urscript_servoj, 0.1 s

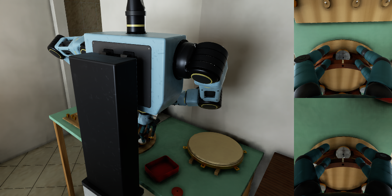R joints 51 -3 -103 93 -130 84 109, 234 101 78, 0 -1 -100, -99 11 0, 56, tips 19 -36 131, 19 36 131, -19 38 131, -19 -37 131. L joints 24 92 -74 121 -120 48 35, 266 391 78, 0 0 -100, 99 -11 0, 56, tips 19 36 131, 19 -36 131, -19 -37 131, -19 37 131. Torso joints 862. Base. Camera -471 -414 651, 75 54 -38, 58 -81 0
servoj([0.8833, -0.0469, -1.7994, 1.6174, -2.2694, 1.4660, 1.8961]) # right
rq_move(128) # right
set_thumb([0.019, -0.036, 0.131]) # right
set_index([0.019, 0.036, 0.131]) # right
set_middle([-0.019, 0.038, 0.131]) # right
set_ring([-0.019, -0.037, 0.131]) # right
servoj([0.4249, 1.5991, -1.2990, 2.1059, -2.0986, 0.8328, 0.6142]) # left
rq_move(128) # left
set_thumb([0.019, 0.036, 0.131]) # left
set_index([0.019, -0.036, 0.131]) # left
set_middle([-0.019, -0.037, 0.131]) # left
set_ring([-0.019, 0.037, 0.131]) # left
set_torso([0.862])
set_base([0.000, 0.000, 0.0000])

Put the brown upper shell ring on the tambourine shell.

servoj([0.8793, -0.0533, -1.7974, 1.6062, -2.2703, 1.4539, 1.8900]) # right
set_middle([-0.019, 0.032, 0.131]) # right
set_ring([-0.019, -0.032, 0.130]) # right
servoj([0.4218, 1.5907, -1.3019, 2.1076, -2.1077, 0.8296, 0.6205]) # left
set_thumb([0.018, 0.037, 0.131]) # left
set_middle([-0.019, -0.030, 0.130]) # left
set_ring([-0.019, 0.030, 0.130]) # left
set_base([0.000, 0.000, 0.0002])
